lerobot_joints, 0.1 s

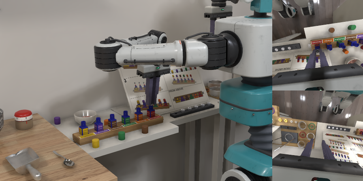R joints 115 40 -91 94 -69 104 -123, 450 -190 262, 0 0 -100, 0 100 0, 38. L joints 87 58 -86 127 82 -89 71, 392 221 78, 14 0 -99, -2 100 0, 15. Torso joints 379. Base. Camera -768 1040 554, 80 -52 -29, -55 -84 -2
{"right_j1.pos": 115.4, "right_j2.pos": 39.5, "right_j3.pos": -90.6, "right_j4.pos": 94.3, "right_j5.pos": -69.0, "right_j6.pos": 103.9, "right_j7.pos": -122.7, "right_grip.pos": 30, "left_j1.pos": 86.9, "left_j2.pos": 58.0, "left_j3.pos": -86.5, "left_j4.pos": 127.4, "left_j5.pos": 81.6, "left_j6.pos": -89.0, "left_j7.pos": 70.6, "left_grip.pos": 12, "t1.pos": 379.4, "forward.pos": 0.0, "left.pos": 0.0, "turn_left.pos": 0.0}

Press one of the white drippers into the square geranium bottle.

{"right_j1.pos": 115.3, "right_j2.pos": 39.3, "right_j3.pos": -90.6, "right_j4.pos": 94.0, "right_j5.pos": -69.0, "right_j6.pos": 103.9, "right_j7.pos": -122.9, "right_grip.pos": 30, "left_j1.pos": 86.1, "left_j2.pos": 58.0, "left_j3.pos": -87.0, "left_j4.pos": 127.2, "left_j5.pos": 80.6, "left_j6.pos": -88.3, "left_j7.pos": 70.4, "left_grip.pos": 0, "t1.pos": 379.2, "forward.pos": 0.0, "left.pos": -0.1, "turn_left.pos": 0.0}
